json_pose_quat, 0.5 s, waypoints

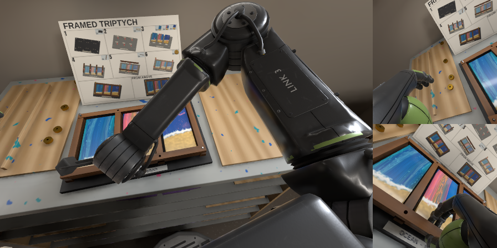R 371 11 47, 0 -1 -100, 98 -19 0, 15, tips 15 31 124, 24 61 126, 6 62 125, -10 43 56, -22 42 51. L 442 266 212, 1 0 -100, -100 1 -1, 96, tips 15 15 122, 21 -108 123, 4 -109 124, -12 -110 120, -28 -107 100. Base. Head -23 50. Camera 94 -28 497, 59 -25 -77, -38 -92 0
{"right": {"position": [0.371, 0.011, 0.047], "rotation": [0.003, 0.771, 0.637, -0.001], "gripper": 0.015, "thumb": [0.015, 0.031, 0.124], "index": [0.024, 0.061, 0.126], "middle": [0.006, 0.062, 0.125], "ring": [-0.010, 0.043, 0.056], "little": [-0.022, 0.042, 0.051]}, "left": {"position": [0.442, 0.266, 0.212], "rotation": [0.004, -0.703, 0.711, -0.005], "gripper": 0.096, "thumb": [0.015, 0.015, 0.122], "index": [0.021, -0.108, 0.123], "middle": [0.004, -0.109, 0.124], "ring": [-0.012, -0.110, 0.120], "little": [-0.028, -0.107, 0.100]}, "base": [0.000, 0.000, 0.000], "head": [-0.394, 0.872]}

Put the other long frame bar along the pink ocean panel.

{"right": {"position": [0.370, 0.012, 0.045], "rotation": [0.005, 0.768, 0.640, -0.003], "gripper": 0.000, "thumb": [0.017, 0.048, 0.119], "index": [0.022, 0.049, 0.121], "middle": [0.006, 0.054, 0.122], "ring": [-0.010, 0.042, 0.056]}, "left": {"thumb": [0.016, 0.014, 0.122], "little": [-0.029, -0.109, 0.099]}, "head": [-0.393, 0.872]}
